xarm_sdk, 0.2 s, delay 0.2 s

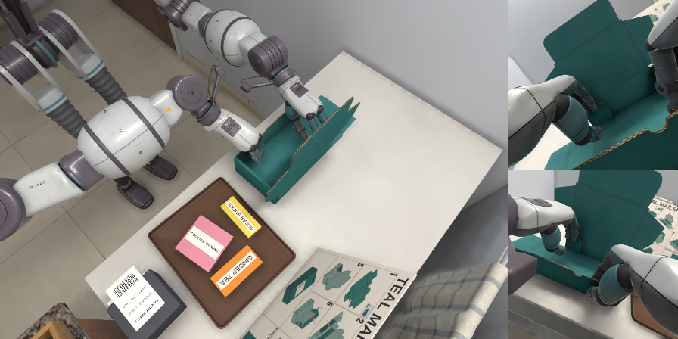R 657 88 45, 12 25 -96, 98 -16 8, 0, tips 22 49 152, 27 65 154, 7 65 154. L 782 198 59, 48 -15 -86, -84 20 -50, 39, tips 21 -28 153, 30 -88 155, 6 -87 154. Base. Camera 914 -289 820, -25 37 -89, 83 55 0
right.set_servo_cartesian([657.0, 87.8, 44.6, 175.3, -15.5, 82.2])
right.set_gripper_position(0)
right.move_thumb(21.5, 48.6, 152.1)
right.move_index(26.7, 65.1, 153.8)
right.move_middle(6.6, 65.0, 154.3)
left.set_servo_cartesian([781.6, 198.3, 59.1, -149.9, -1.6, -104.1])
left.set_gripper_position(279)
left.move_thumb(21.5, -28.0, 153.1)
left.move_index(29.8, -87.7, 154.5)
left.move_middle(5.8, -87.4, 154.3)
base.move(0.0, 0.0, 0.0)

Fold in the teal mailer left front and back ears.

right.set_servo_cartesian([654.2, 87.7, 28.3, 176.0, -15.0, 82.1])
right.move_thumb(26.4, 81.1, 137.2)
right.move_index(29.1, 43.4, 143.7)
right.move_middle(7.0, 51.5, 147.7)
left.set_servo_cartesian([741.8, 222.9, 109.1, -151.6, -2.1, -106.4])
left.set_gripper_position(295)
left.move_thumb(21.6, -27.5, 153.1)
left.move_index(29.7, -88.8, 154.6)
left.move_middle(5.8, -88.7, 154.7)
